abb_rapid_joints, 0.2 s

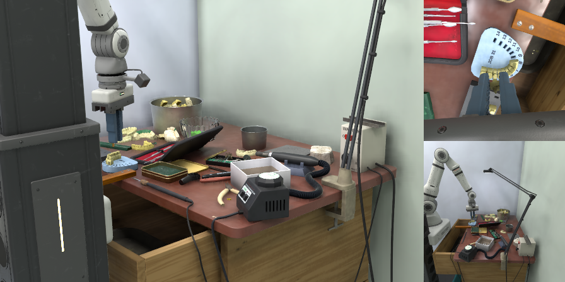R joints 64 15 136 1 29 -95, 218 -317 77, 1 0 -100, -50 87 0, 11. Torso joints 421. Base. Camera -1098 339 469, 78 -56 -27, -58 -81 -2
MoveAbsJ [63.9,15.3,136.0,1.3,28.6,-95.1], vmax, fine, tool0;
g_MoveTo 11.4;
Set_torso [420.6];
Set_base [0.0,0.0,0.0];

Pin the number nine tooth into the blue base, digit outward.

MoveAbsJ [68.3,14.6,139.0,0.5,26.2,-109.8], vmax, fine, tool0;
g_MoveTo 0.2;
Set_base [0.1,0.0,0.0];
